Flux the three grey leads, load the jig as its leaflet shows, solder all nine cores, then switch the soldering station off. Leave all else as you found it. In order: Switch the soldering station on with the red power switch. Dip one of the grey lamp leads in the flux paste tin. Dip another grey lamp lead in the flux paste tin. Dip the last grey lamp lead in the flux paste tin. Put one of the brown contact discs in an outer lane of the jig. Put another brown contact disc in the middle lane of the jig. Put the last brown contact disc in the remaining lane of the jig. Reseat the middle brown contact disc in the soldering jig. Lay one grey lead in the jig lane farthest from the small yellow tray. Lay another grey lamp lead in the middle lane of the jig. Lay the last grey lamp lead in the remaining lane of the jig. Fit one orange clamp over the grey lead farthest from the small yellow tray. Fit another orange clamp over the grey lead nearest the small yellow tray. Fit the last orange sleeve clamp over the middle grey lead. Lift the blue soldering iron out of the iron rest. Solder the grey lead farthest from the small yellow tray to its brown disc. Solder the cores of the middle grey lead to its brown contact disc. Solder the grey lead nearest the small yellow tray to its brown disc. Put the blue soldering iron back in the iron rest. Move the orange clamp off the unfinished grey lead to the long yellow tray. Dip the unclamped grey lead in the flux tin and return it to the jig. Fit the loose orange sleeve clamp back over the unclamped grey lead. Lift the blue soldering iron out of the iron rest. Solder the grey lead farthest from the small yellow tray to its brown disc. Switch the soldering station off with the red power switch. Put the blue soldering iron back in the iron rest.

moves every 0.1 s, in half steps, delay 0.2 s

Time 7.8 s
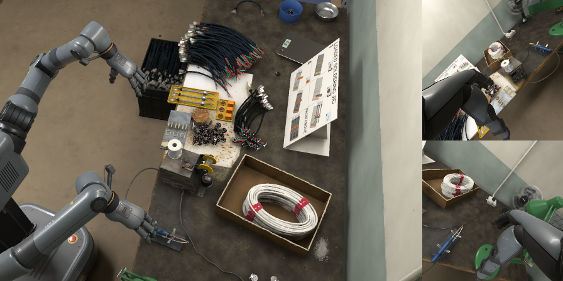C557 R459821378499600500592501462096t517487622i529606624m506607625r482607621e372788328 L441817510500600500408500539096t517513622i529394623m506393625r482393621e358831542

hold
R500496500 L500496500
R500488500e500488500 L500488500e500488500
R500474500e500474500 L500474500e500474500
R498462499e500462500 L498462499e500464500
R498454499e500458500 L498454499e502458501
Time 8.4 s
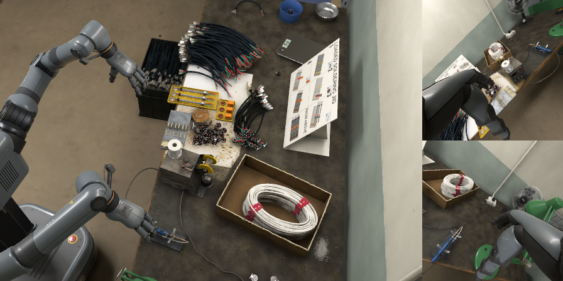C557 R459818379499600500592501462096t517487622i529606624m506607625r482607621e372786328 L441814510500600500408500539096t517513622i529394623m506393625r482393621e358828542

R498448499e499454502 L500448500e504452501
R500452500e499456502 L500452500e504456501
R500458500e500460500 L500458500e502460501
R500460500e500460500 L500460500e500460500
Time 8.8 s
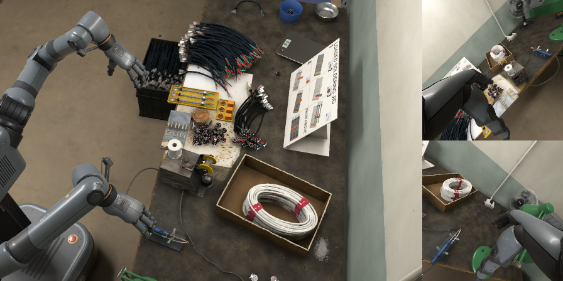C557 R459807378499600500592501462096t517487622i529606624m506607625r482607621e371776329 L441803510500600500408500539096t517513622i529394623m506393625r482393621e359818542

R500462500e500460500 L500462500e498460499
R500460500e500460500 L498462499e498460499
R500460500e500460500 L498458499e500460500
R500462500e500462500 L500460500e500460500
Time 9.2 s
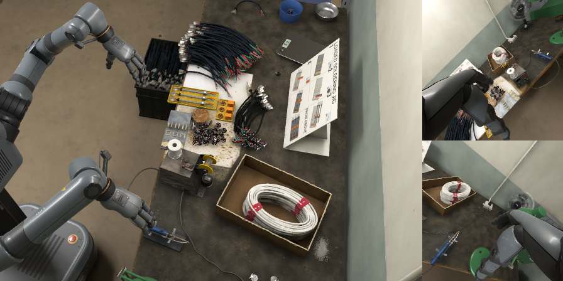C557 R459799378499600500592501462096t517487622i529606624m506607625r482607621e372768329 L441795510500600500408500539096t517513622i529394623m506393625r482393621e358810542

R500464500e501462498 L500464500e500462500
R500460500e501460498 L500462500e498460499
R500454500e500454500 L500454500e500456500
R498454499e500454500 L500454500e500454500
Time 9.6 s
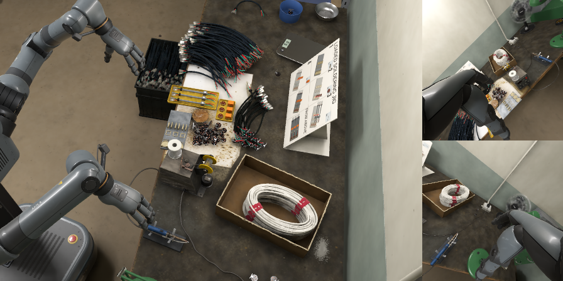C557 R459790379499600500592501462096t517487622i529606624m506607625r482607621e372759329 L441786510500600500408500539096t517513622i529394623m506393625r482393621e358801542

R498456499e500456500 L498456499e500456500
R500460500e500458500 L498460499e498458499
R500466500e501460498 L500466500e496462501
R500478500e501472498 L500478500e494472500
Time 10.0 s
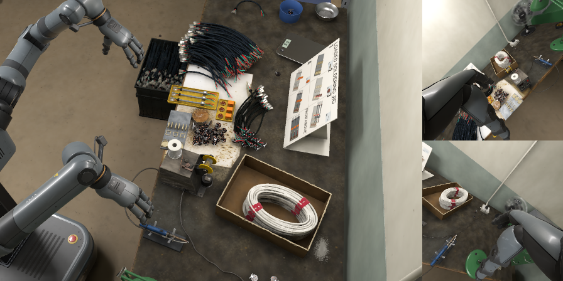C557 R459781378499600500592501462096t517487622i529606624m506607625r482607621e372750329 L440777510500600500408500539096t517513622i529394623m506393625r482393621e358792542

hold
hold
hold
hold
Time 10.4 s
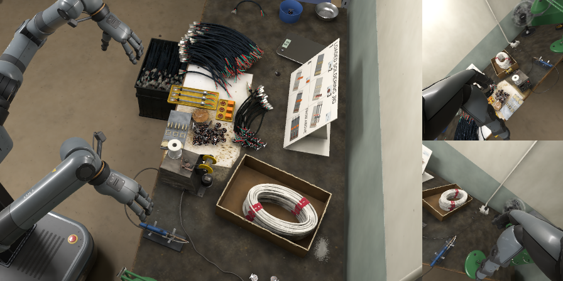C557 R459779379499600500592501462096t517487622i529606624m506607625r482607621e372746328 L440774510500600500408500539096t517513622i529394623m506393625r482393621e357788542

hold
hold
B500500504
B500500510
R500498500 B500500519
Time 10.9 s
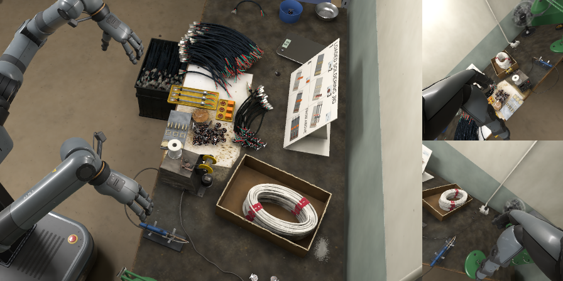C557 R459778379499600500592501462096t517487622i529606624m506607625r482607621e372746328 L440774510500600500408500539096t517513622i529394623m506393625r482393621e357788542

B500500527
R499498504 B500500535
L499500504 B500500541
B500500547
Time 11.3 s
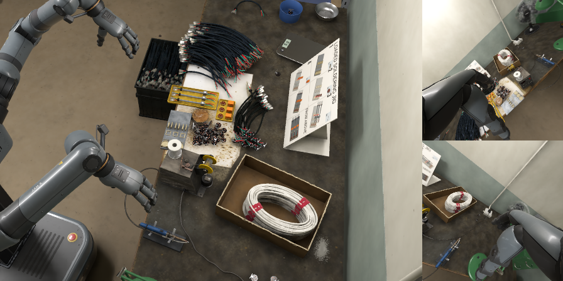C557 R462778389499600500595501469096t517487622i529606623m506607625r482607621e379746333 L434774519500600500405500532096t517513622i529394623m506393625r482393621e349788545

B500500553
L498498499 B500500559
R499500502 B500500565
B500500569
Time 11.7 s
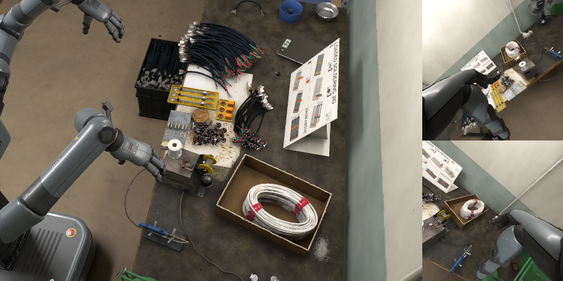C557 R466778412499600500599501484096t517487622i529606624m506607625r482607621e392746344 L418774536500600500401500517096t517513622i529394623m506393625r482393621e330788549

R499498502 L498500501 B500500574
B500500577
B500500581
B500500583
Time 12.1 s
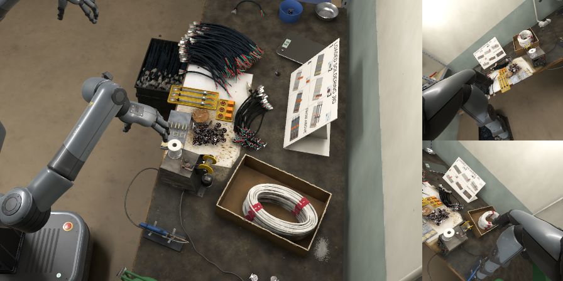C557 R465778445499600500600501505096t517487622i529606623m506607625r482607621e408746362 L392774556500600500400500496096t517513622i529394623m506393625r482393621e303788549

B500500585
R498500501 B500500586
B500500586
L498498499 B500500586
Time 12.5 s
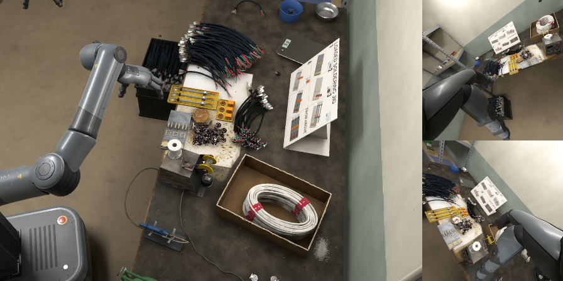C557 R458778477499600499596501527096t517487622i529606623m506607625r482607621e418746381 L362774569500600500403500474096t517513622i529394623m506393625r482393621e281788545

B500500585
R501498498 B500500583
B500500581
B500500578
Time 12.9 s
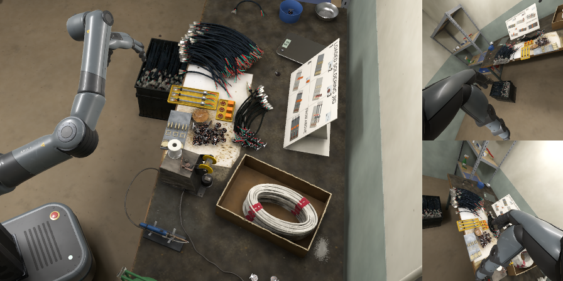C557 R437778515500600499585501553096t517487622i529606623m506607625r482607621e427746415 L319774577500600500414500448096t517513622i529394623m506393625r482393621e245788528

B500500574
B500500569
B500500564
L502500499 B500500559
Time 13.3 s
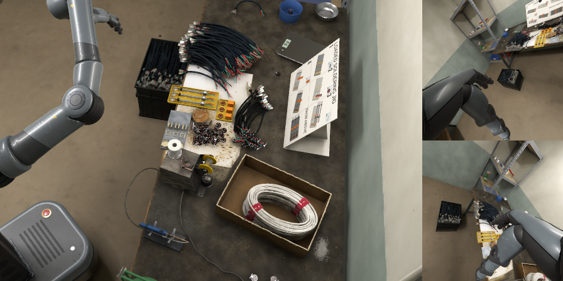C557 R414778540500600499571501570096t517487622i529606623m506607625r482607621e426746440 L286774574500600500428500431096t517513622i529394623m506393625r482393621e224788510

B500500554
R502500499 B500500547
B500500540
R503500497 L502498501 B500500532
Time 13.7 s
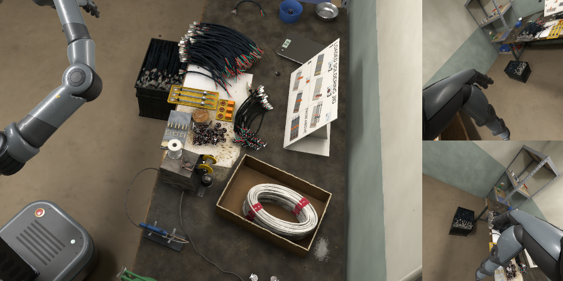C557 R394778554500600499559501581096t517487622i529606623m506607625r482607621e422746458 L262774567500600500440500420096t517513622i529394623m506393625r482393621e212788494

B500500525
B500500518
B500500511
R502500499 L504500501 B501500504
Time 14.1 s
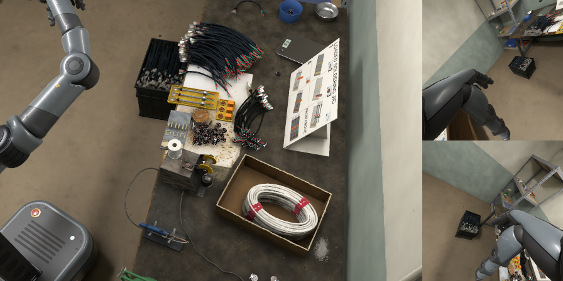C557 R384778560500600499552501585096t517487622i529606623m506607625r482607621e420746466 L251774563500600500447500415096t517513622i529394623m506393625r482393621e207788486

B507500500
B517500499
B528500499
B537500499
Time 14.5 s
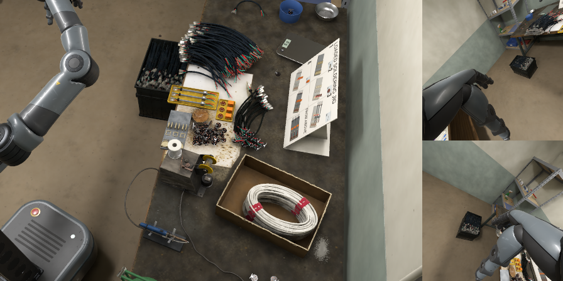C557 R384777562500600500552500586096t517487622i529606624m506607625r482607621e421746469 L251774564500600501448501415096t517513622i529394623m506393625r482393621e208788488

R505506510 B546500499
B554500499
B560500499
B564500499
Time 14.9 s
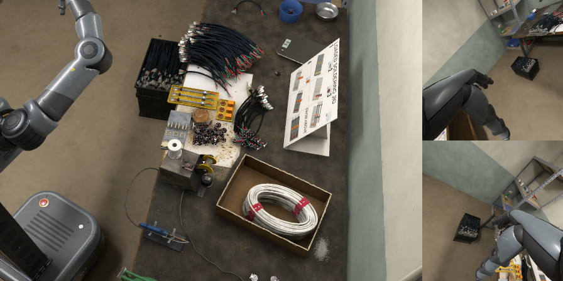C557 R393778576500600499552500585096t517487622i529606623m506607625r482607621e428746480 L260774578500600500447500415096t517513622i529394623m506393625r482393621e215788499

B567500500
B569500500
B568500499
B566500499
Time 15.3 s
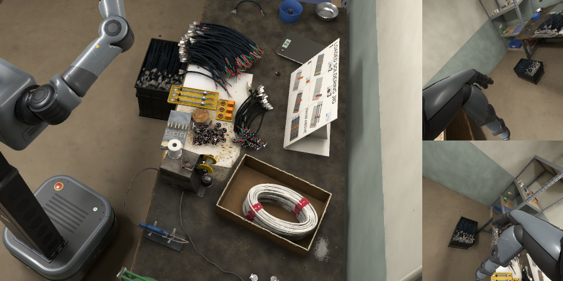C557 R410778603500600499552501585096t517487622i529606623m506607625r482607621e446746509 L277774606500600500447500415096t517513622i529394623m506393625r482393621e233788528

B561500499
B556500500
B548500500
B540500500
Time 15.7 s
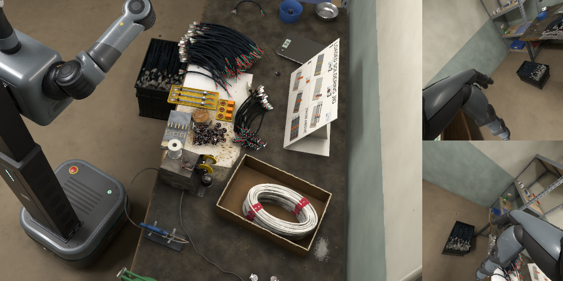C557 R425779626500600499552501585096t517487622i529606623m506607625r482607621e460746532 L292774629500600500447500415096t517513622i529394623m506393625r482393621e247788551

B531500500
B521500500
B510500500
B502500498
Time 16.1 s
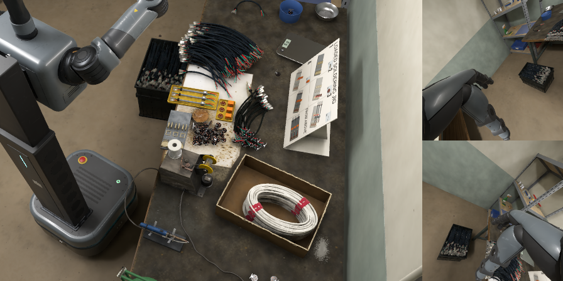C557 R432779638500600499552501585096t517487622i529606623m506607625r482607621e468746544 L300774641500600500447500415096t517513622i529394623m506393625r482393621e254788563

B500500493
B500500486
L502500501 B500500479
R507502504 B500500472
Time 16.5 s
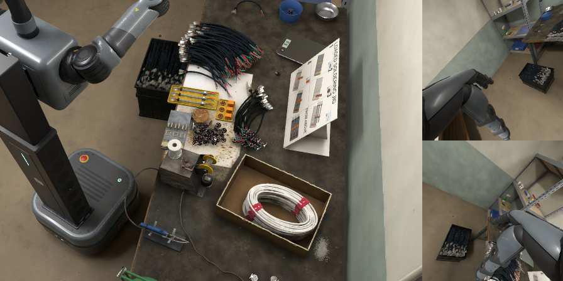C557 R434778637500600499554500584096t517487622i529606623m506607625r482607621e469746542 L301774641500600500446500416096t517513622i529394623m506393625r482393621e256788566

R506502500 L506500502 B500500466
B500500461
B500500456
R501498498 B500500450
